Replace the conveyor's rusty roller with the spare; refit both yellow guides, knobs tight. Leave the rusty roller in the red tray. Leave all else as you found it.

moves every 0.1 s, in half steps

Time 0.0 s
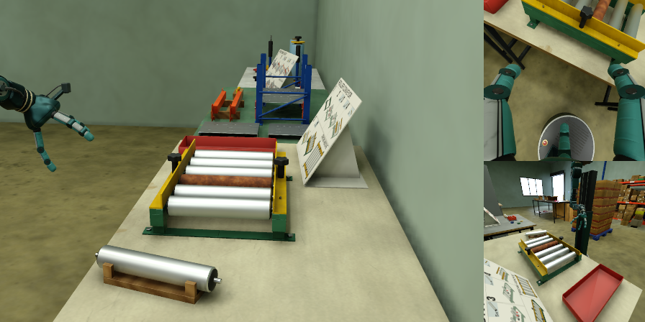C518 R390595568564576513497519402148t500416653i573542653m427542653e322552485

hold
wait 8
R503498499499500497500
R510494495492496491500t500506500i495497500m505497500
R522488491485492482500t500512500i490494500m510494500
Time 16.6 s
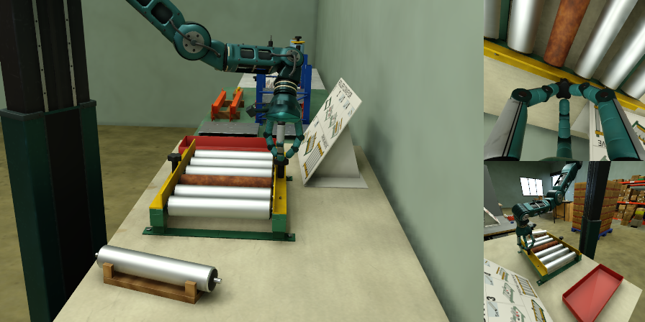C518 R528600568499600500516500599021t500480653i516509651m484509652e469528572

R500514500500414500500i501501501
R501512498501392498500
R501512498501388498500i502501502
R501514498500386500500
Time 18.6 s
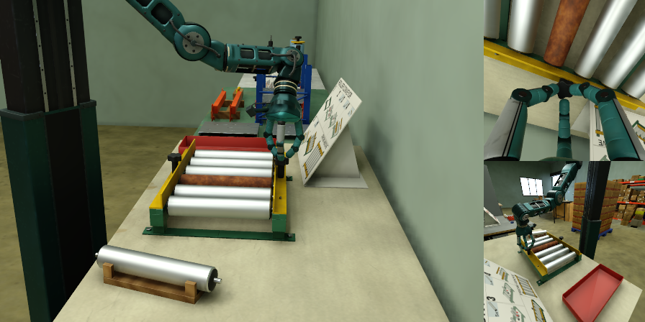C518 R528600568500600500517500599021t500481652i516509651m484509652e468528572

R500514500500416500500
R499512497500392500500
R501512498500388500500i502501502
R501512496500388500500
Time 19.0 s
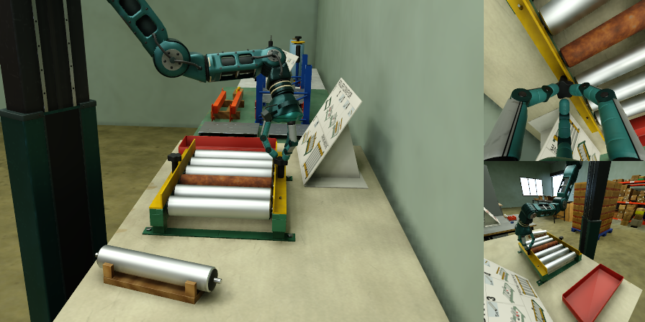C518 R528600569499600500446499584021t500481652i516509651m484509652e456538570

R501514496501386498500i502501502
R501514498501386498500i502501502
R501512496499392497500
R503504497501428496500
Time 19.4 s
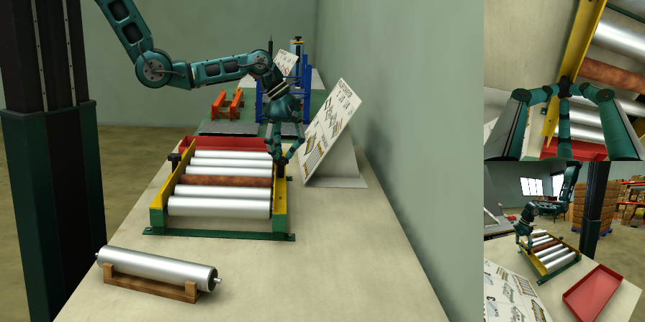C518 R527600568499600499403499522021t500481652i516509651m484509652e447544565

R503494497i503502503
R503492497501528498500
R501494498498578499500
R499496502498604499500i500500499
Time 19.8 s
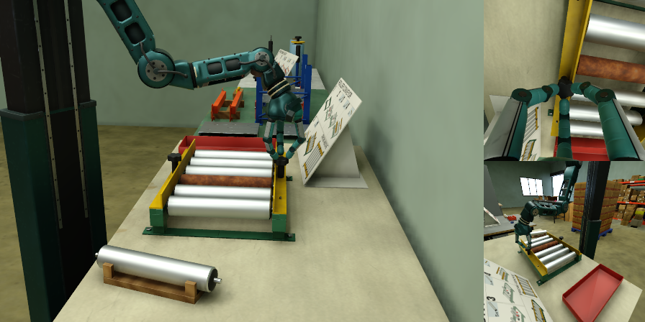C518 R528599568499600500414499551023t500481652i519511654m484509652e447544565

R501496503499610497500i498499498
R504498501499610497500
R504500501500610500500
R502500501500612500500
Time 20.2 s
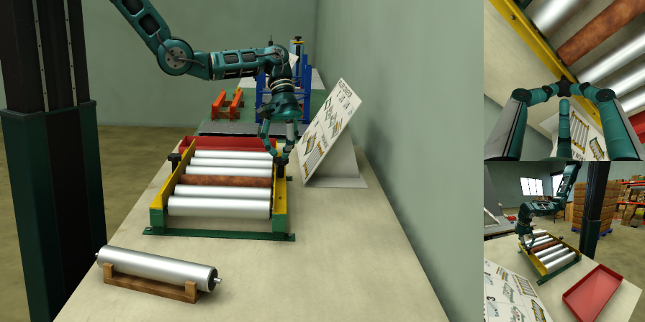C518 R528599568500600500478500598022t500481652i517510652m484509652e458537570

R503500499500608500500
R501506498499574502500
R500516500499528502500
R497516501500470500500
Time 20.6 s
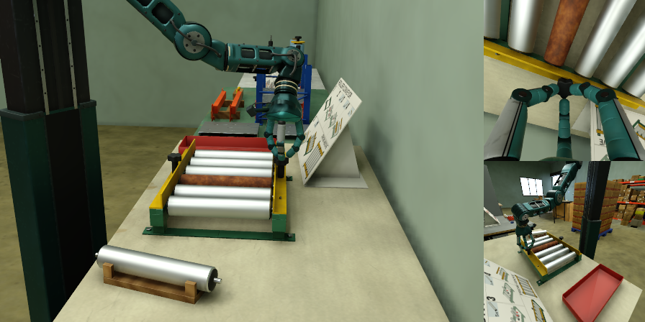C518 R528599568500600500519500598021t500481652i516510652m484509652e469528572

R497514501500420500500
R496514499499392502500m498501501
R496514499499386502500i501500501
R497514497500386500500i501500502
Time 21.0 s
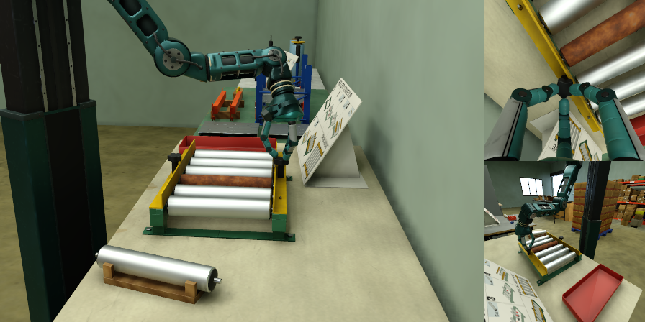C518 R528600569499600501447499585021t500481652i516509651m485509651e457538570

R497514497500386500500m497502502
R499514496498388499500
R499514496499392497500
R501506496499424497500i502501502m497502502
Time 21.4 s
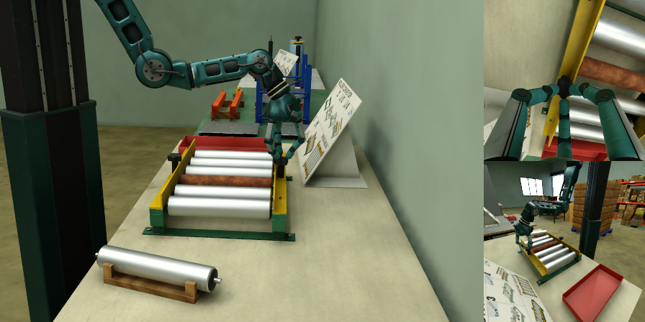C518 R527599569499600500403499524020t500481652i515509652m484509652e447544565

R501496496501466498500
R503492497501522498500i503502502m497502502
R501494498501572498500
R499496502498602499500i500500499m501499500
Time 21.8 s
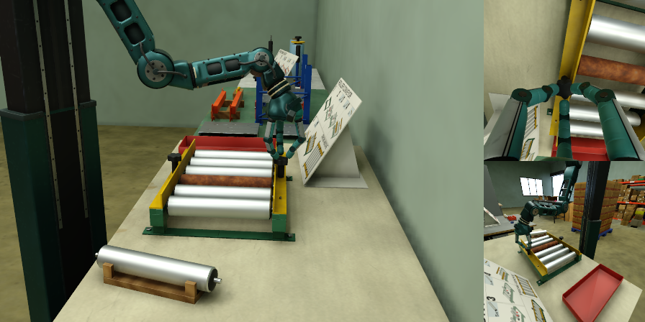C518 R528599568499600501413499549025t500481652i518510654m481511654e446544565

R499498502498610499500m502499499
R504498501499612497500
R504498499498612499500
R504498499499612502500
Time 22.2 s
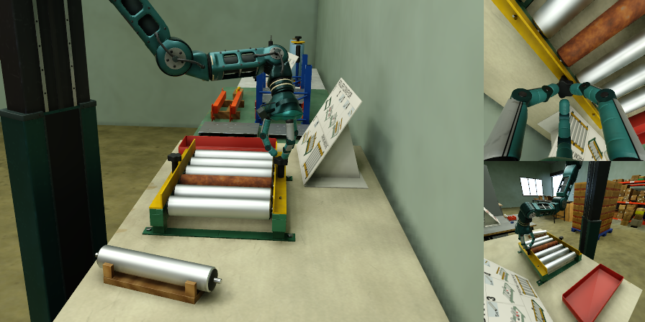C518 R528598568500600500476500597023t500481652i517510653m483510653e457537570

R502500501500610500500
R500506500498578499500
R498516499
R499516502501474503500
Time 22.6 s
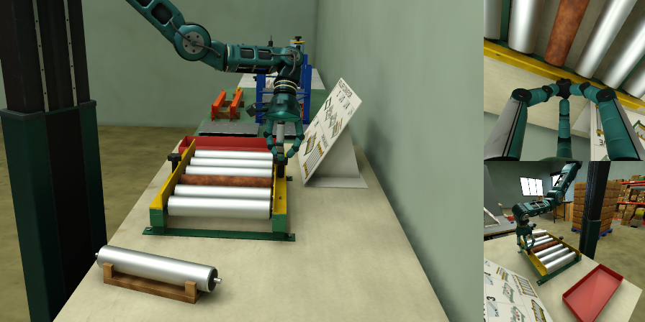C518 R528599568500600500519500598022t500481652i516509651m483510653e468528572

R500514500502424501500
R498512499500396500500
R499512497500386500500i501501502
R499512497500386500500
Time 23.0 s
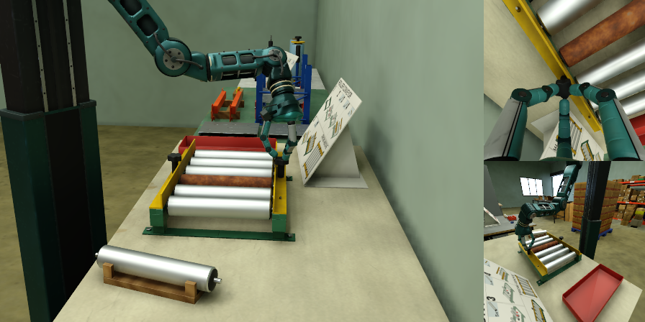C518 R528599569499600501448499586022t500481652i516509651m483510653e457538570

R499512497501386498500
R501514498499388497500
R501514496499390497500i502501503
R503512497501418498500
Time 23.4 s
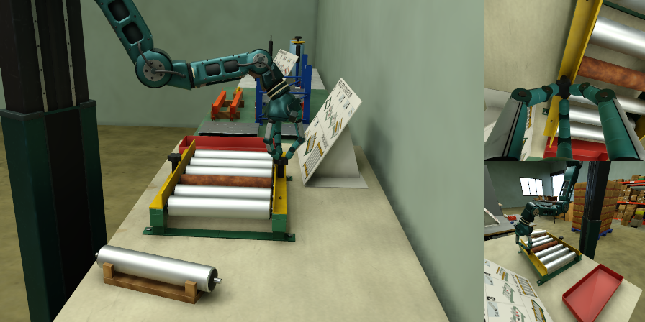C518 R527599569499600499403499525022t500480653i516509652m483510653e447544565

R503512497501460498500
R505514497i503502503
Rm501499499
Ri504502503
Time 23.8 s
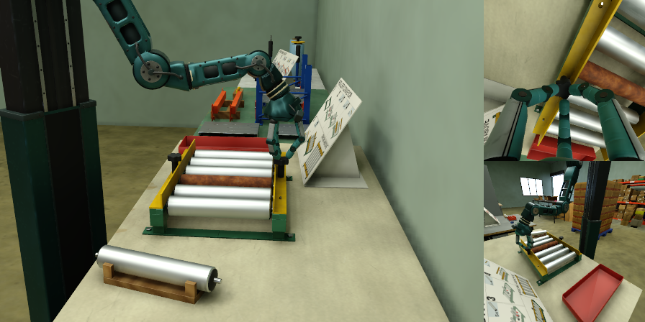C518 R527599568499600499401500516022t500481653i515509652m483510653e445545564

R504506499
R504496499i505503503
R503492497501526498500
R501494498501570498500
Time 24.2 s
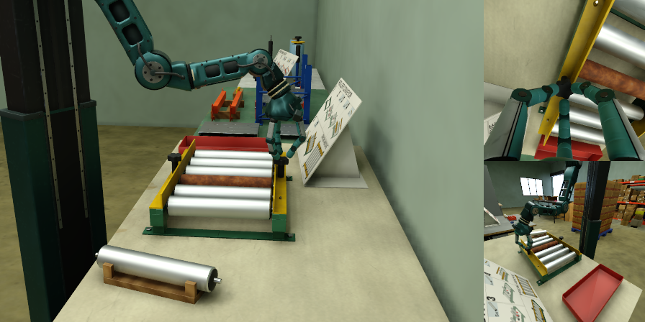C518 R528599568499600500405499530024t500481653i519511655m483510652e445545564

R500494500501600498500i499500499
R499496502498610499500i497499498
R502498501498612499500
R504500501498612499500
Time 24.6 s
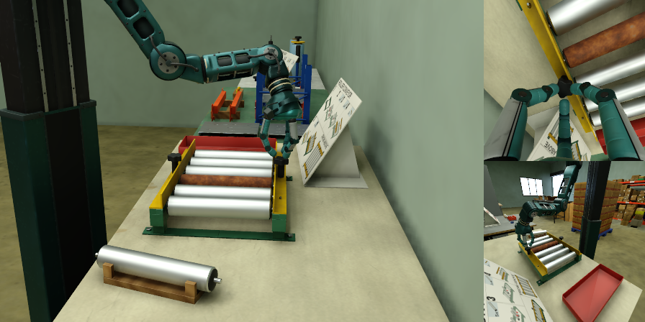C518 R527598568500600500455500590022t500481653i517510653m484510652e454540569

R504500499500612500500
R502498501500610500500
R500504500499582502500
R498516499499538502500
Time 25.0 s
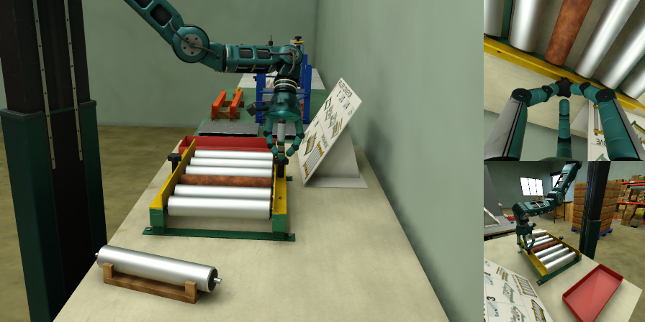C518 R528599568500600500520500598022t500481653i517510653m484510652e467529572

R500518500500480500500
R500512500500428500500
R501512498500398500500
R501512498500388500500
